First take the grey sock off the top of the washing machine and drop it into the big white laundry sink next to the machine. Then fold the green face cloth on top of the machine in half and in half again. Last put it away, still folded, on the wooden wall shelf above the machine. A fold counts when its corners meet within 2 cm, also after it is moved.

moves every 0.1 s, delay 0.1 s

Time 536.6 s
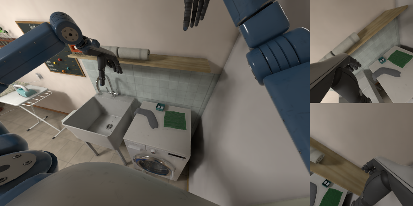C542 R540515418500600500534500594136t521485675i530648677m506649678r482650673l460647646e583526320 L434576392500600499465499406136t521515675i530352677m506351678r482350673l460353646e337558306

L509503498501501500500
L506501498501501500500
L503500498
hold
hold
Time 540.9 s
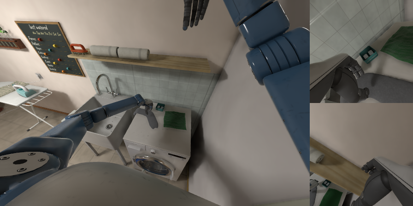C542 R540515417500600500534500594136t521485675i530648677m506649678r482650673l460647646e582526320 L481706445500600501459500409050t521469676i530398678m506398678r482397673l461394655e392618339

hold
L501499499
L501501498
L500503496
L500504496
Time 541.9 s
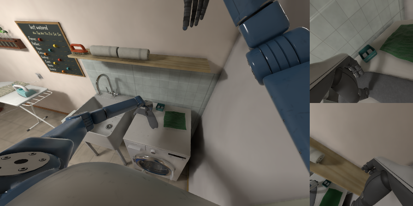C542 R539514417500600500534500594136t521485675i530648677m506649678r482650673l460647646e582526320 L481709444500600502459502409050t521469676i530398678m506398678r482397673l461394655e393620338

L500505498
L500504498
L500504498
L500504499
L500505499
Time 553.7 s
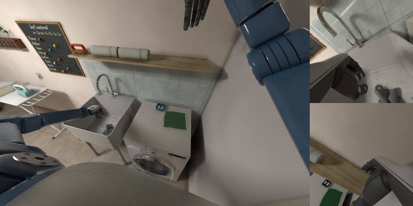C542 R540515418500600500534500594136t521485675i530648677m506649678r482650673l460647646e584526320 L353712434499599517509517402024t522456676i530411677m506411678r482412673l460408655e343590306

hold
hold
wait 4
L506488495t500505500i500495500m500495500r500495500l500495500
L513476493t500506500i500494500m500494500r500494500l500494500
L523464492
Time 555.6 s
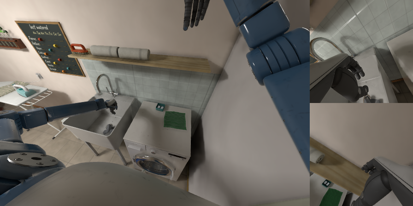C542 R540515418500600500534500594136t521485675i530648677m506649678r482650673l460647646e583526320 L400690433499599514505514401034t522461676i530406677m506405678r482405673l460402655e344588309

L558500502499503500500
L558499503499503500500
L559499503499502500500
L558500503499502500500
L558500502499503500500
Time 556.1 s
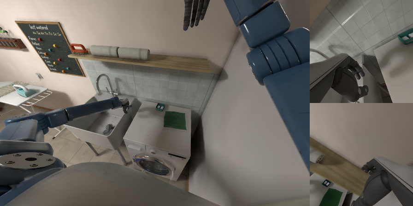C542 R540514418500600500534500594136t521485675i530648677m506649678r482650673l460647646e583526320 L429691435499599511500511401034t522461676i530406677m506405678r482405673l460402655e356601319

L557499502499503500500e536522523
L558499503499502500500e538520524
L558499503499502500500
L558500502499503500500
L557499502499503500500
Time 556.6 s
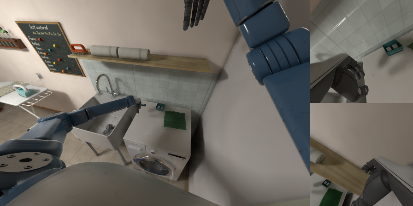C542 R540515417500600500534500594136t521485675i530648677m506649678r482650673l460647646e583526320 L456692437500600509497509400034t522461676i530406677m506405678r482405673l460402655e373612330

L557498503499502500500
L558499503499502500500e547513520
L558498503499503500500e548510520
L557499503e549509518
L557499502500502500500e551508516
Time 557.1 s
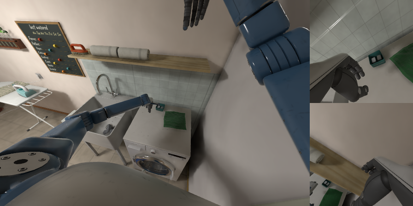C542 R540514417500600500534500594136t521485675i530648677m506649678r482650673l460647646e582526320 L488692439500600505492505400034t522461676i530406677m506405678r482405673l460402655e395620340

L557499502500502500500e553506515
L558499502499503500500e554505514
L557501502499503500500e555504512
L556503503e557503510
L553507502500502500500e557502506
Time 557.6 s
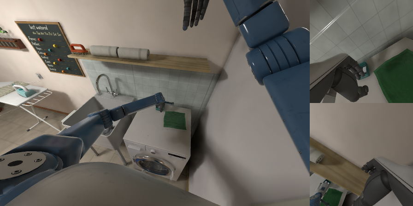C542 R539515417500600500534500594136t521485675i530648677m506649678r482650673l460647646e582526320 L517693441500600502487502401034t522461676i530406677m506405678r482405673l460402655e420622347

L551511502e556501503
L547515501e555501500
L544517501e554501498
L540520501
L537522501
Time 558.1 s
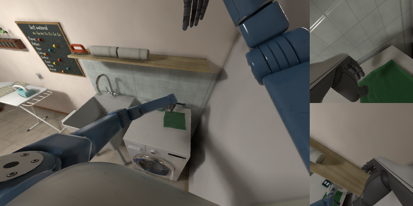C542 R539515417500600500534500594136t521485675i530648677m506649678r482650673l460647646e581525320 L543701443500600500486500401034t522461676i530406677m506405678r482405673l460402655e446623349

L530519500
L522513500
L510506499
hold
hold
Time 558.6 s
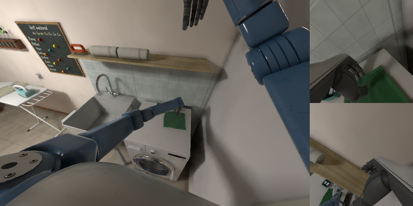C542 R539514417500600500534500594136t521485675i530648677m506649678r482650673l460647646e581525320 L557709444500600501485501401034t522461676i530406677m506405678r482405673l460402655e465622346

L498499499
L499499499
L499501498
L497502498
L497503497
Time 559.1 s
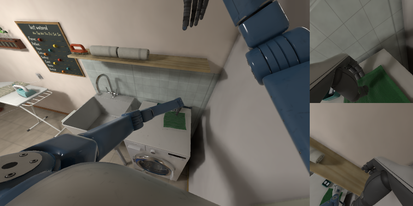C542 R539514417500600500534500594136t521485675i530648677m506649678r482650673l460647646e581525320 L556710444500600502486502401034t522461676i530406677m506405678r482405673l460402655e464623346

L498503498
L499504498
L500504499
L500504498
L500504498t500501500i500498500
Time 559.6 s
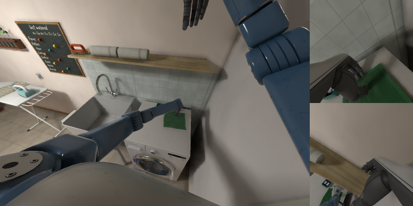C542 R539514417500600500534500594136t521485675i530648677m506649678r482650673l460647646e581525320 L555712444500600502486501401034t522461676i530406677m506405678r482405673l460402655e465624345

L500505498t500497500i500501500m500501500r500504500l500504500
L500506498t500493499i500502500m500502500r500505500l500505500
L499498498t501489498i500505499m500503499
Lt502489498
Lt501492498i500504499m500503499r500502500l501502500
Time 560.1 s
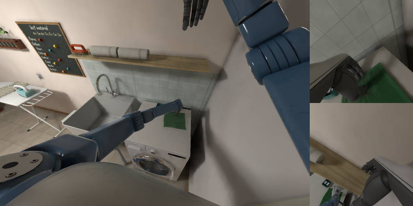C542 R539514418500600500534500594136t521484675i530648677m506649678r482650673l460647646e581526321 L556713444500600501486501401027t521456675i530408677m506407677r482410673l460407655e465624346

hold
Li500502500m500502500r500502500l500502500
L500498497t500498500
Lt500503502i500499501m500500501r500501500l500501500
Lt499505502r500501500l500502500
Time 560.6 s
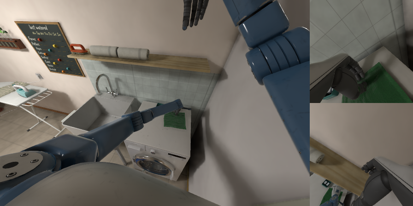C542 R539514417500600500534500594136t521484675i530648677m506649678r482650673l460647646e581525320 L555713444500600502486502401015t522448673i530412676m506411677r482412673l461409655e465624345

Lt500497500i500503500m500502500r500502500
Lt501483494i500510497m500506498r500502500l500502500
Lt503473490i499515495m500509497r500502500l500502500
L500499498m500508498r500502500l500502500
Li499510497r500502500l500502500
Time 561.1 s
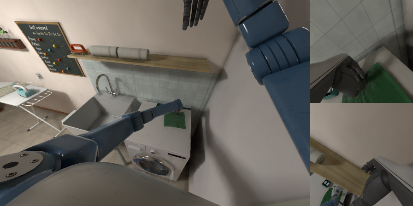C542 R539514417500600500534500594136t521484675i530648677m506649678r482650673l460647646e581525320 L555713444500600502486502401003t523440672i530418675m506414676r482414673l461411655e465624345

Li500511497m500503499r500502500l500502500
Lt502485494i500512497m500503499r500503500l500502500
Lt502484494i500513496m500504499l500502500
Lr500502500l500502500
Lt502483493i499514495m500505499r500502500l500503500
Lr500502500
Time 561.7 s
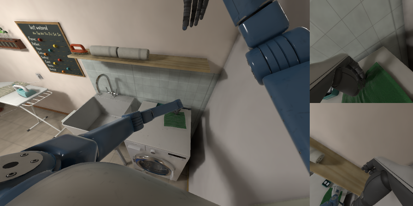C542 R539514417500600500534500594136t521484675i530648677m506649678r482650673l460647646e581525320 L555714444500600502486502401000t523436672i530418677m506420676r482419673l461416655e465624345

L500493493t502483493i499515495m501505498r500502500
L499486486t502482493m501505498l500501500
L498482480i499516495m501506498r500501500
L497484476500500500500t502481492r500502500l500502500
L497487474i499517494m500507497
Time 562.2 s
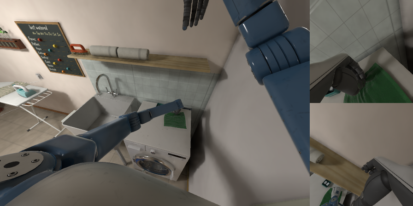C542 R539515417500600500534500594136t521485675i530648677m506649678r482650673l460647646e581525320 L555709439500600502486502401000t523436672i530418677m506420676r482421673l460418655e459626345

L497491472t502480491i499517494m500507497r500502500
L496496472l501501500e488506497
L497499471m500508497e490506497
L496502471l500501500e491507495
L497504471i499517493r500501500e493508493
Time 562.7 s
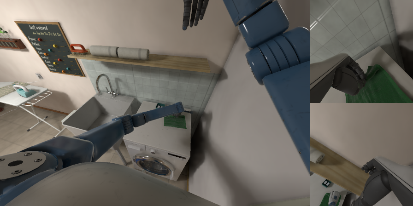C542 R539514417500600500534500594136t521484675i530648677m506649678r482650673l460647646e581525320 L553705426500600503486503401000t523437673i530419678m506421677r482423673l461420655e448630343

L496506474t502479491l500501500e494508494
L498506477
L499504485m501507497
Li498518494
Lm501508497
